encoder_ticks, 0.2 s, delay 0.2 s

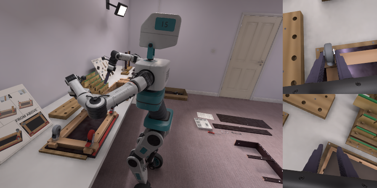R joints 94 30 -78 107 -99 89 51, 485 -57 169, 31 15 -94, 43 -90 0, 40. L joints 57 67 -52 104 -78 79 -48, 456 248 88, 10 -50 -86, -98 -18 0, 28. Torso joints 350. Base. Camera -173 984 569, 26 -88 -39, -95 -31 6
3115,2389,1158,3270,926,3065,2631,40,2696,2808,1461,3236,1162,2945,1507,28,350,0,0,2048

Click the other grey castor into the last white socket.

3114,2388,1158,3268,926,3065,2630,40,2683,2808,1456,3234,1156,2931,1499,0,350,0,0,2048
